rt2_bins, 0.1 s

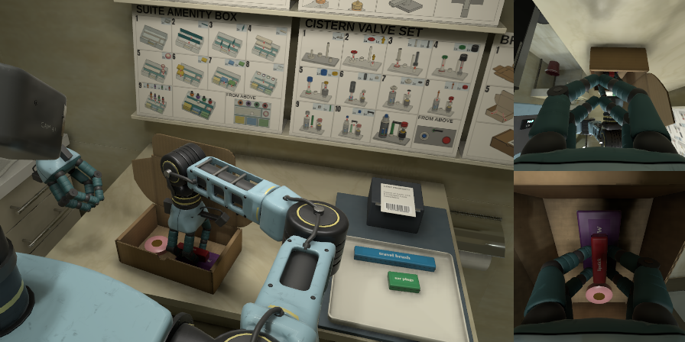R 495 -2 30, 0 0 -100, -99 14 0, 15, tips 18 -15 130, 19 16 130, -19 16 130, -19 -16 130. L 481 207 133, -11 -69 -71, 99 -15 -1, 0, tips 18 6 130, 19 -7 130, -19 -7 131, -19 6 131. Base. Camera -146 -289 690, 82 18 -55, 24 -97 2

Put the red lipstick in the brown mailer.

0 128 128 128 128 128 128 210 128 126 128 128 130 128 128 130 128 128 126 128 128 128 128 128 128 128 255 128 128 128 128 128 128 128 128 128 128 128 128 128 128 128
